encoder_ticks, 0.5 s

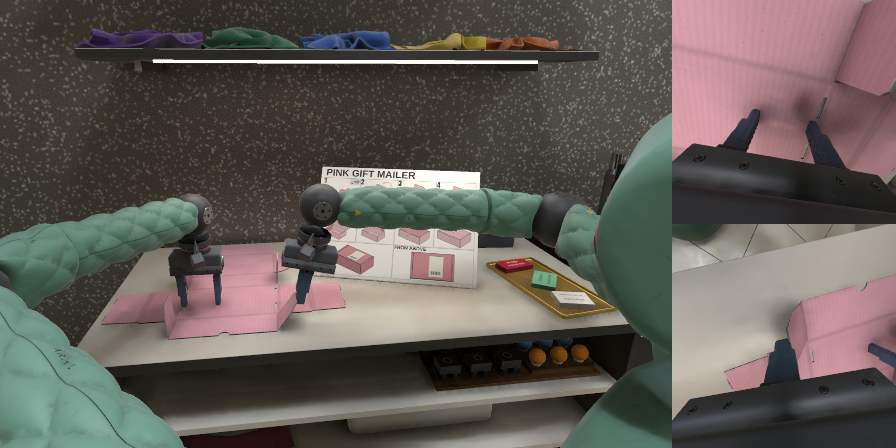R joints 96 29 -88 100 -84 81 -91, 773 29 53, 6 22 -97, 30 93 23, 0. L joints 104 35 -106 79 102 -83 23, 928 215 15, 1 0 -100, 32 95 0, 65. Torso joints 463. Base. Camera -30 325 505, 86 -41 -32, -43 -90 0
3136,2382,1052,3191,1090,2970,1017,0,3228,2443,840,2947,3210,1098,2314,65,463,0,0,2048

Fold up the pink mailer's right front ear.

3158,2261,1022,3076,1100,3042,1019,0,3221,2443,835,2950,3205,1105,2314,65,463,0,0,2047
